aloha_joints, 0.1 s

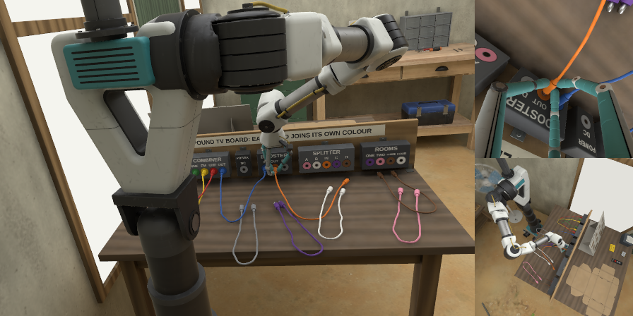R joints 86 36 -123 107 49 -49 -18, 613 -101 64, 35 10 -93, -32 95 -2, 10, tips 0 -15 199, 10 6 198, -6 6 198. Torso joints 485. Base. Camera -497 -338 616, 87 29 -40, 27 -96 -11
[1.494, 0.628, -2.145, 1.859, 0.862, -0.858, -0.310, 0.06, 0.000, -0.015, 0.199, 0.010, 0.006, 0.198, -0.006, 0.006, 0.198, 0.485, 0.000, 0.000, 0.000]

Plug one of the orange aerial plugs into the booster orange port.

[1.432, 0.672, -2.130, 1.894, 0.626, -0.864, -0.191, 0.00, 0.000, 0.008, 0.190, 0.000, -0.009, 0.192, 0.000, -0.011, 0.192, 0.485, 0.000, 0.000, 0.000]
